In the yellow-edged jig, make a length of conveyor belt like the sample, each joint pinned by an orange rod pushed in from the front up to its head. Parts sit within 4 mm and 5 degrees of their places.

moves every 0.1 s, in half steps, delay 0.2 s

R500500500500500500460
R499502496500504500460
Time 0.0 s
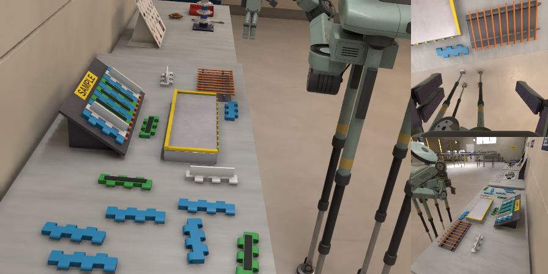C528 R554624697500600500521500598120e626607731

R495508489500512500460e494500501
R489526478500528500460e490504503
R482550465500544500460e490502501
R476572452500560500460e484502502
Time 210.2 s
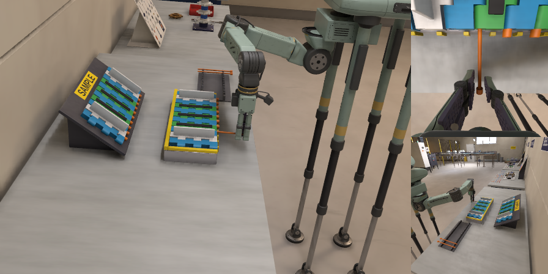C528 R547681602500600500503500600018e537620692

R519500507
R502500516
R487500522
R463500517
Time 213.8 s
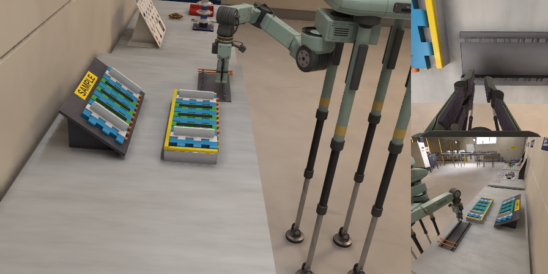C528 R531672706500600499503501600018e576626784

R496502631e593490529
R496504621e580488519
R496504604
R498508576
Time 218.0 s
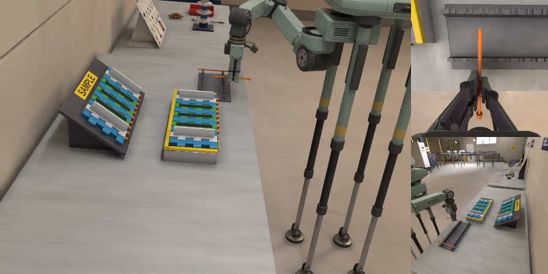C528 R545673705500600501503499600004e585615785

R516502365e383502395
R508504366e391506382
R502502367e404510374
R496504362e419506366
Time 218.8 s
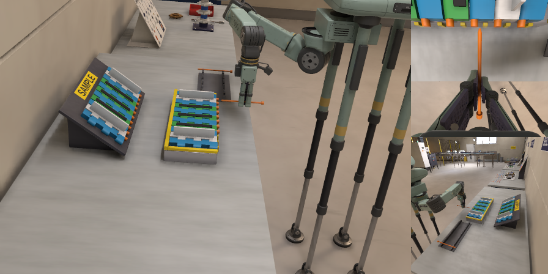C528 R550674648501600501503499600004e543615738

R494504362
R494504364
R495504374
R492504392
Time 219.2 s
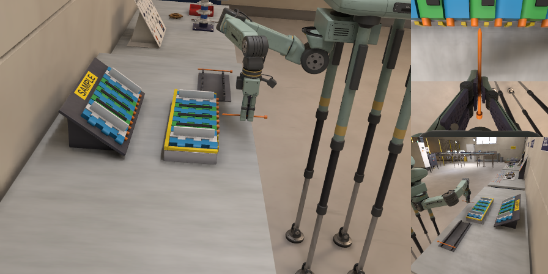C528 R549675619501600501503499600004e536618708

R493508418
R495514445
R496526471
R497532490
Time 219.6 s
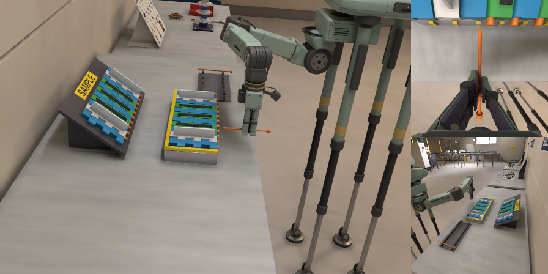C528 R549676596501600501503499600004e539620685

R498522500
hold
hold
hold
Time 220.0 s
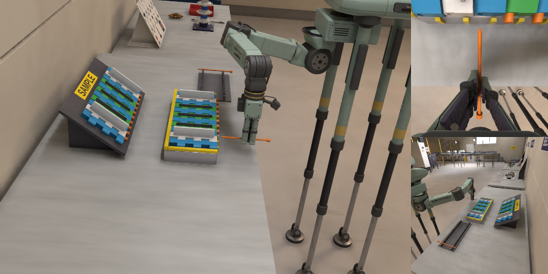C528 R548681592500600500503500600004e539623682

R492500499
R484500500
R478500501
R474500500
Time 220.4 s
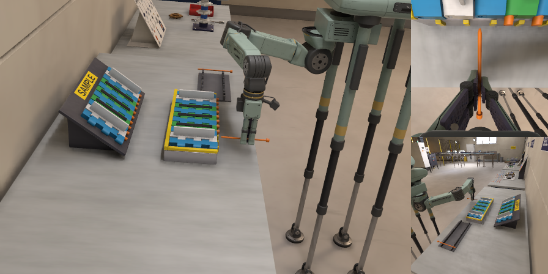C528 R547681592500600500503500600004e539623682

R470500500
R466500499
R460500501
R455500502
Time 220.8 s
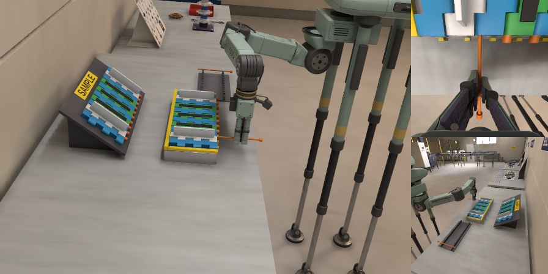C528 R541681592500600500503500600004e538624682

R457500502
R466500501
R482500502
R494500501
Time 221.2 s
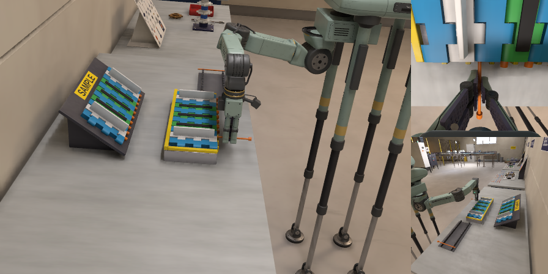C528 R532681593500600500503500600004e538625683

hold
hold
R500500500500500500512
hold
hold
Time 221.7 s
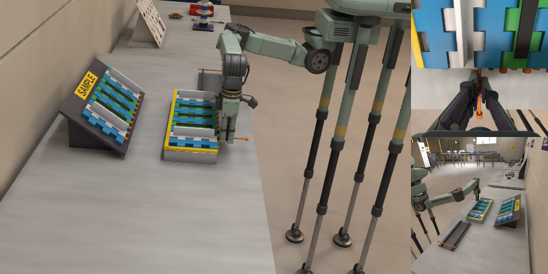C528 R531681593500600500503500600004e538625683

hold
hold
hold
hold
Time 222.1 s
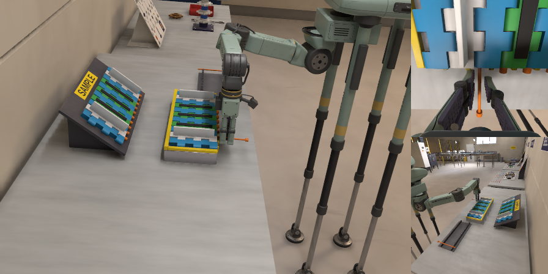C528 R531681593500600500503500600018e538625683

hold
R526500500
R555500497
R583500497
R597500497
R591502498
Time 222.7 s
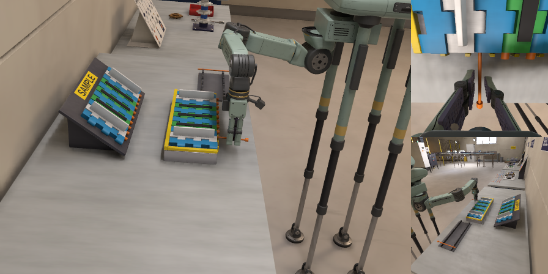C528 R539681592500600500503500600018e538624683

R569500499
R540500501
R517500506
R500500514
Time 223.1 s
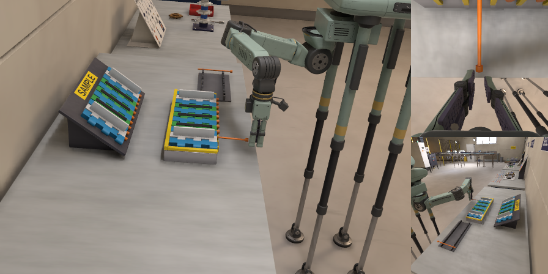C528 R556681592499600500503500600018e539622681

R487500522
R463500517
R440500508
R427500502
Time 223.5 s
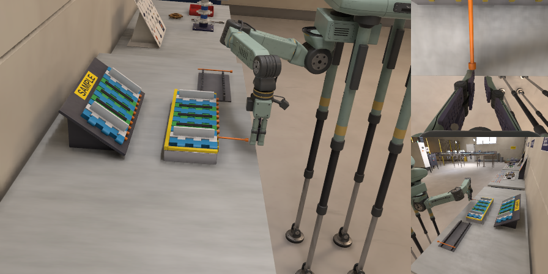C528 R555681596500600500503500600018e539622684

R421500501
R427500502
R437500504
R457500502
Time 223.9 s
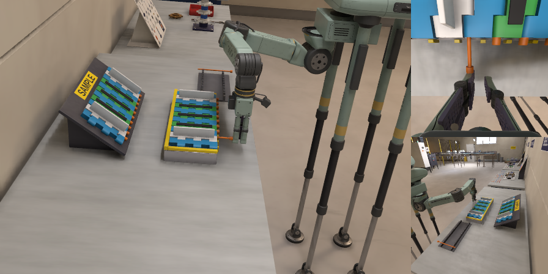C528 R539681596500600500503500600018e537624686

R474500500
hold
R496500499
hold
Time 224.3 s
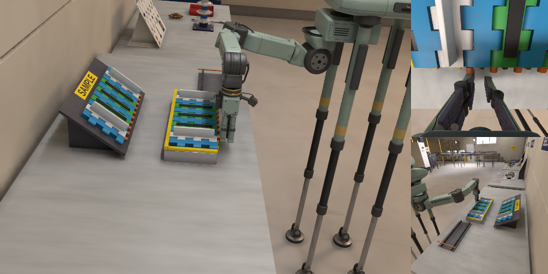C528 R531681597500600500503500600018e537625687

hold
R504484501
R506466501
R509454505
R510456515
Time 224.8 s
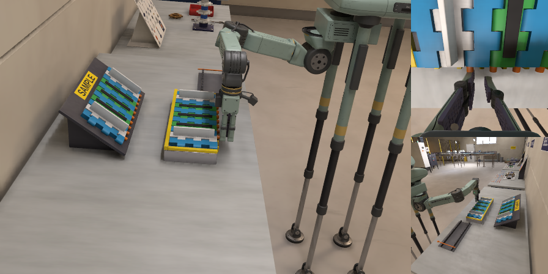C528 R531679597500600500503500600018e537624687

R505472537
R502488559
R498498587
R498500605
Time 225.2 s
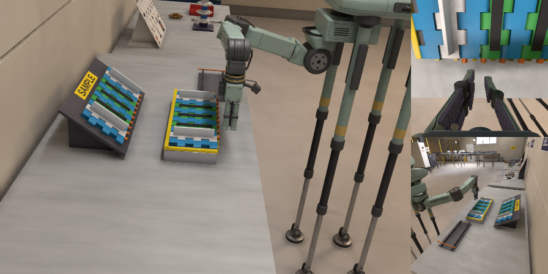C528 R533671602500600500503500600018e538620690

R496500621
R497500629
R497502627
R496502631
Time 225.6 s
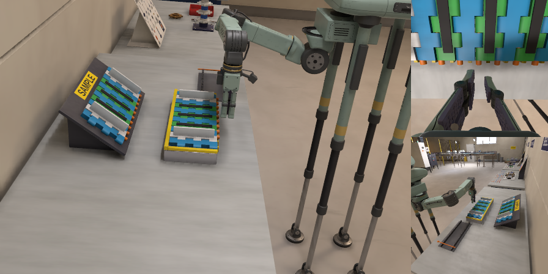C528 R532671625499600499503501600018e536619712

R496502633
R496502631
R496502631
R499500629
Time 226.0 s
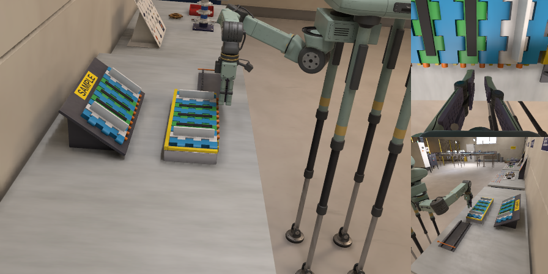C528 R532672652499600499503501600018e541620739

R499500629
R497502627
R496502631e586516594
R496502633e603492589
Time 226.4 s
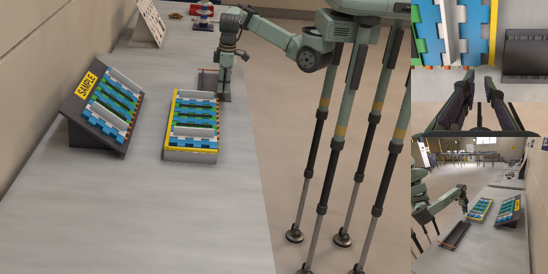C528 R531672680499600499503501600018e554624763

R496500631e606492579
R497500629e598510566
R497502629e602498554
R495502626e601490544
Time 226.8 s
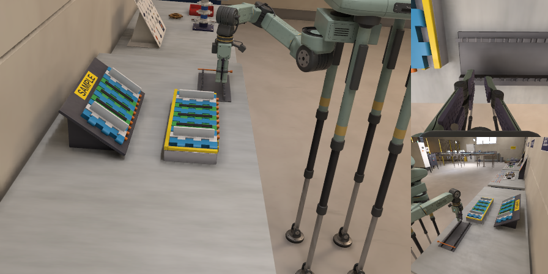C528 R531672708500600499503501600018e574626782

R497500627e594502537
R497500629e585510530
R496502623e578486517
R497502615e567486511
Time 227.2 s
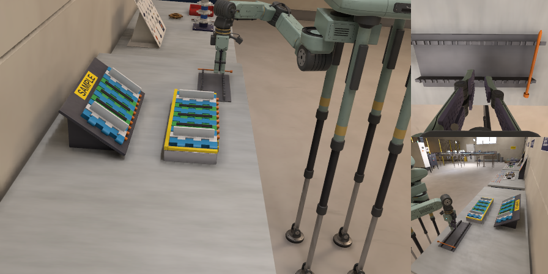C528 R530672735500600499503501600018e595627793

R497504594e547500508
R499510570
R498522542
R499528522
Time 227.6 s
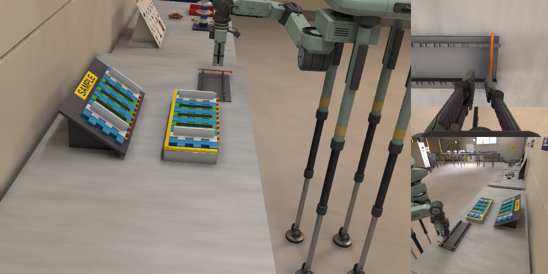C528 R530673757500600499503501600018e609626796

R499522506
hold
hold
hold
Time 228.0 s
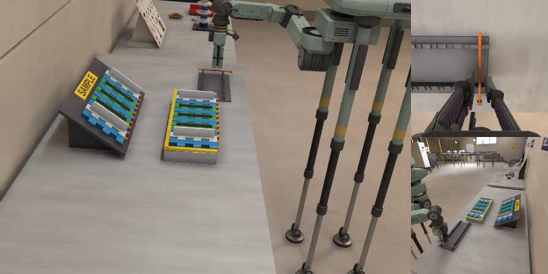C528 R530677761500600500503500600018e612629797

R500516502
R500532502
R500540502
R500536500
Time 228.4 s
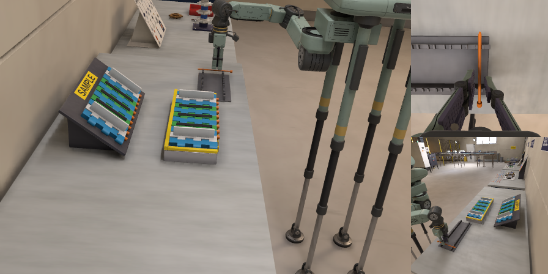C528 R530680761500600500503500600018e612630797

R500522500
hold
hold
hold
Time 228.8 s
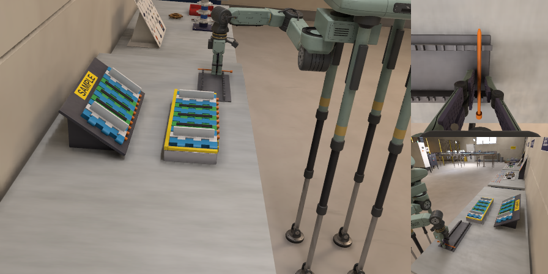C528 R530686762500600500503500600018e612633797

R500500498500500500482
hold
R500500500
hold
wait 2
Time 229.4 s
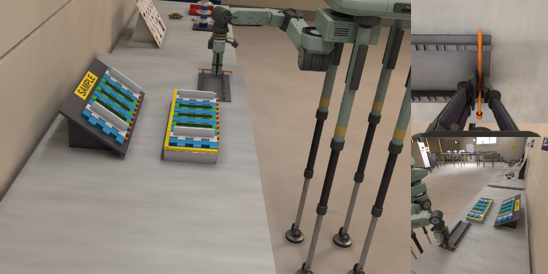C528 R530686761500600500503500600007e612633797

hold
hold
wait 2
R500484500
R500464500
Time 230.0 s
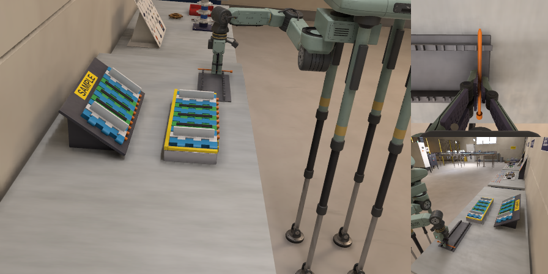C528 R530686761500600500503500600004e612633797

R500446500
R503440496
R507454481
R510474459
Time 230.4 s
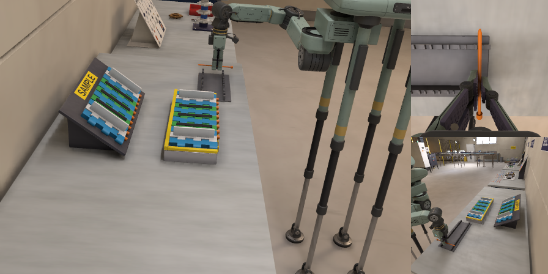C528 R530679761500600500503500600004e612630797

R517490434
R521498416
R528502397
R532504381498500500500e461476487
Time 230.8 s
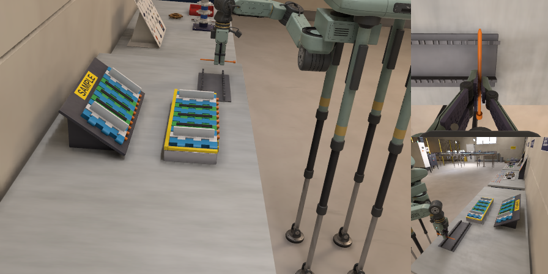C528 R532672753500600500503500600004e610626796

R535504378e452470481
R535502376e441468476
R533502377e430468468
R533502375e421466459
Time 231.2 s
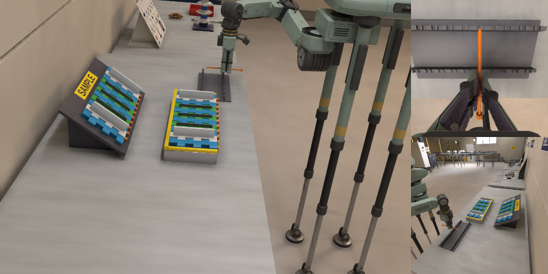C528 R539673729500600501503499600004e602620793

R533502375e401490452
R531502375e392500445
R525504374e380512429
R519502373e383504411
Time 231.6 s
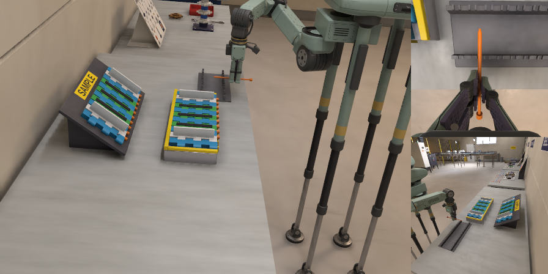C528 R546673703500600501503499600004e584614784

R511502372e385514398
R505502372e394512385
R501504371
R498504368e428492373
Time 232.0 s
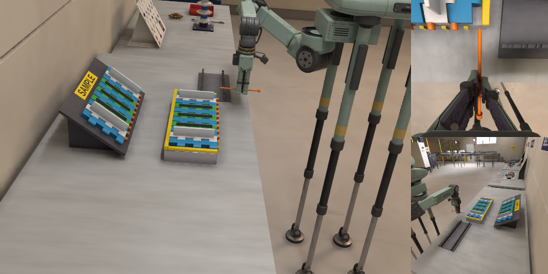C528 R550674676500600501503499600004e559615765

R496502366e431518368
R493502370e445522369
R493504370
R495502372
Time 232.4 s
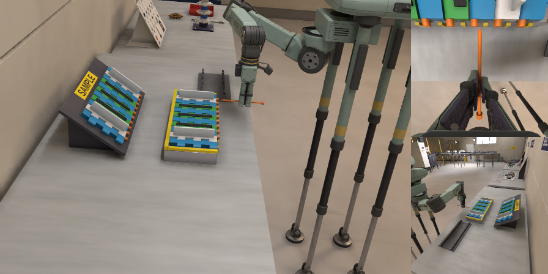C528 R550674648500600501503499600004e542616738

R496502368
R494502368
R493504370
R495504374
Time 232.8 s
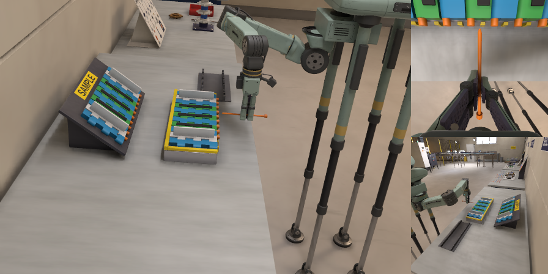C528 R549675621501600501503499600004e537617710

R494502382
R493504400
R496508429
R497516451
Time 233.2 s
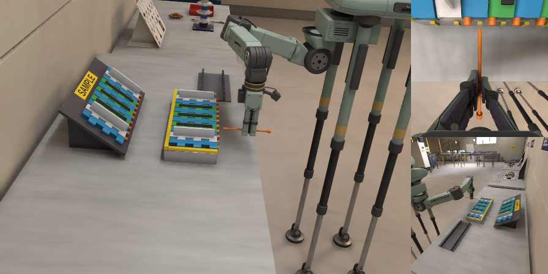C528 R549675594501600501503499600004e540619683

R495526475
R497532492
R498522500
hold
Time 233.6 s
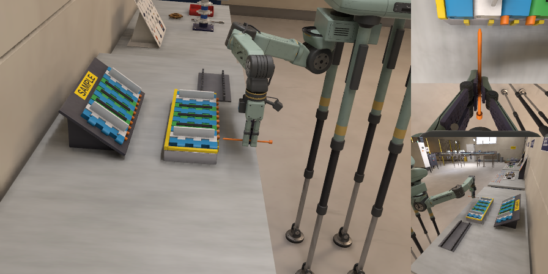C528 R548678583500600500503500600004e543622673

hold
R490498501
R482498500
R476500501
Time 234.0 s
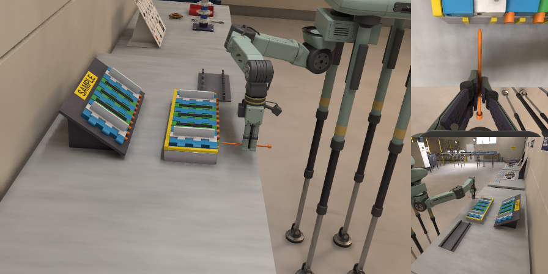C528 R548681583500600500503500600004e542623673

R476500501
R470500500
R466500501
R459500503
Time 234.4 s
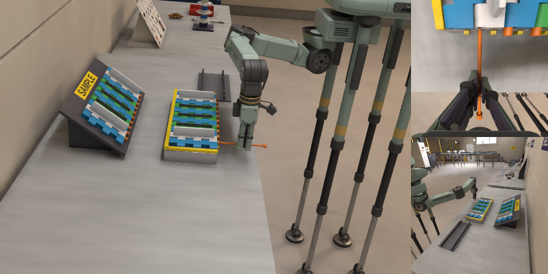C528 R544681583500600500503500600004e542624673

R455500502
R458500500
R466500501
R482500502
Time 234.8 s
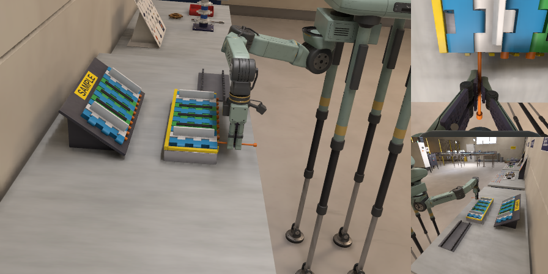C528 R535681583500600500503500600004e542625673

hold
hold
R500500500500500500512
hold
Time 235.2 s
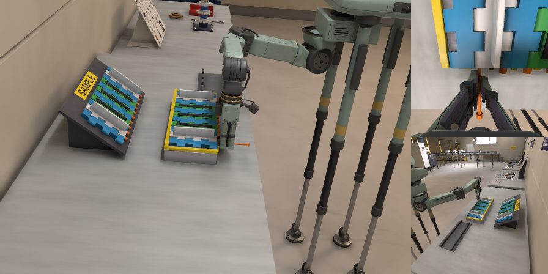C528 R531681583500600500503500600004e542625673

hold
hold
hold
hold
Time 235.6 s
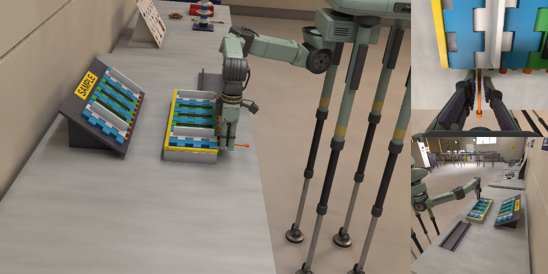C528 R531681583500600500503500600018e542625673

R526500500
R555500497
R583498497
R597500497
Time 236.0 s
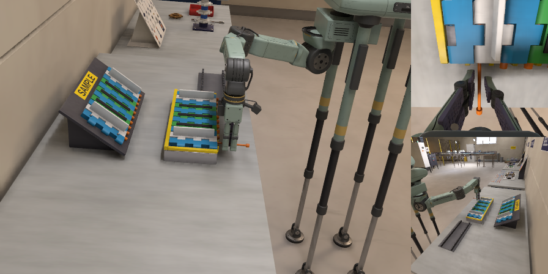C528 R534681583500600500503500600018e541625673

R589500498
R569500499
R542500502
R520500505
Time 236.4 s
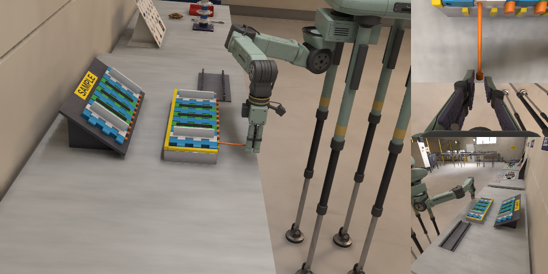C528 R553681583499600500503500600018e542623673

R500500514
R487500522
R463500519
R440500508
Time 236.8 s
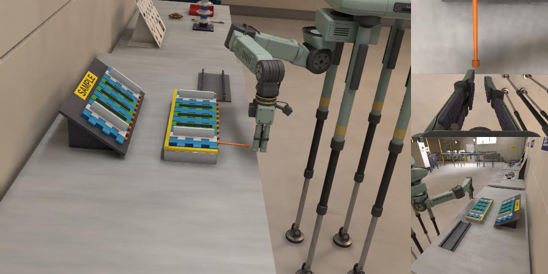C528 R556681585500600500503500600018e542622673

R427500502
R421500501
R427500502
R437502502
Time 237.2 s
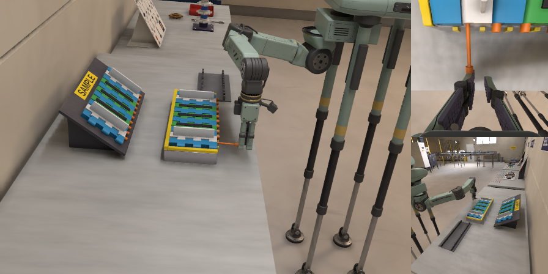C528 R543681587500600500503500600018e540623677

R455500502
R474500500
hold
hold
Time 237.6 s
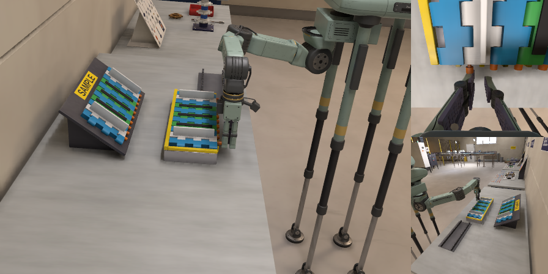C528 R532681587501600500503500600018e540625677

R500500500
hold
R502498500500500500540
R512494500500500500540
R526486502500500500540
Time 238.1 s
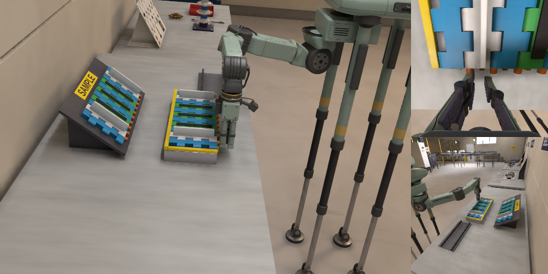C528 R531681587500600500503500600018e540625677

R535470509500500500540
R540454518500500500540
R536438529500500500540
R531428539500500500540
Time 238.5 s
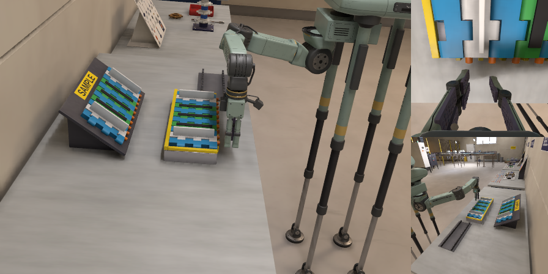C528 R535678588500600500503500600041e540623678

R529420542500500500540
R529418542500500498540
R527424540502500498540
R525430538502500498535
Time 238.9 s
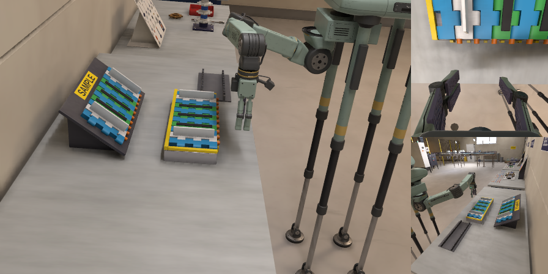C528 R543663595499600499503501600077e541614685

R520446529
R513462520
R507482509
hold
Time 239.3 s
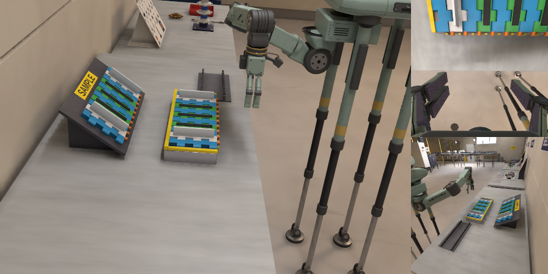C528 R548648603500600499503501600112e542607691

hold
hold
hold
hold
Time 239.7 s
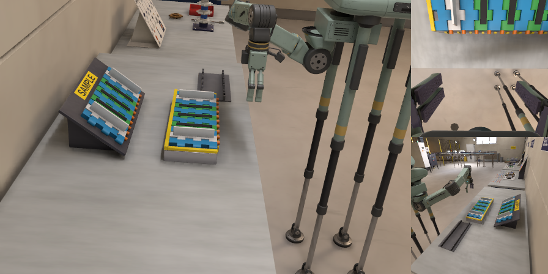C528 R549646604500600500503500600120e543606692

hold
hold
hold
hold
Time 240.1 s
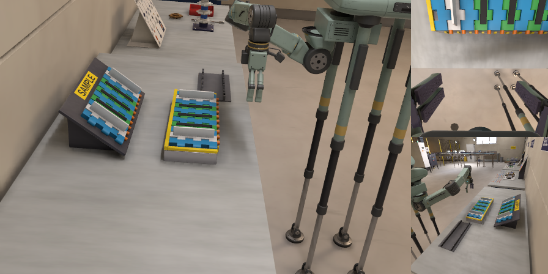C528 R549646604500600500503500600120e543606692

hold
